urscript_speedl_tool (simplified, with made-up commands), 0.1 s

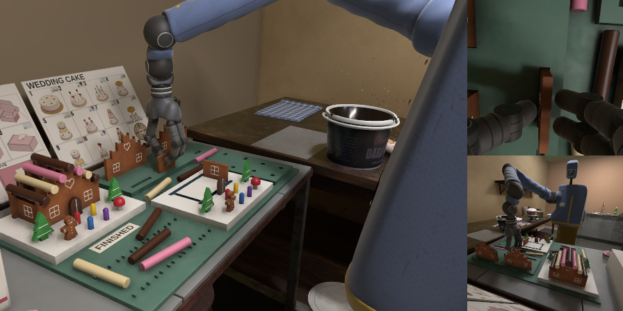R -186 433 1119, 5 100 -2, 88 -5 -48, 17, tips 0 -20 176, 15 19 178, -15 19 178. Camera 503, 1 36 93, 100 -4 0

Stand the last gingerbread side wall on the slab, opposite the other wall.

speedl(in_tool([0.000, 0.006, 0.006, 0.00, 0.00, 0.00]), a=5)
rq_move(238)
set_thumb([0.000, 0.011, 0.008])
set_index([0.000, -0.019, 0.007])
set_middle([0.000, -0.025, 0.000])
